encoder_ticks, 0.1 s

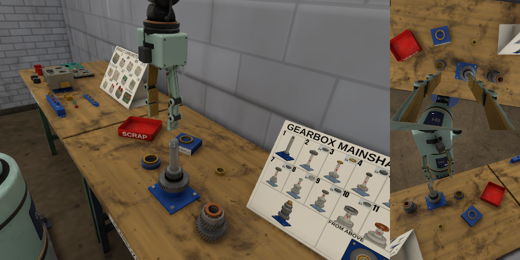R joints 13 15 134 3 31 -15, 518 -101 259, 1 2 -100, 0 -100 -2, 92. Torso joints 153. Camera 169 -640 578, 58 65 -50, 76 -64 5
2191,2223,3567,2078,2399,1877,92,153

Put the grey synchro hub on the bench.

2244,2234,3560,2048,2397,1851,92,153
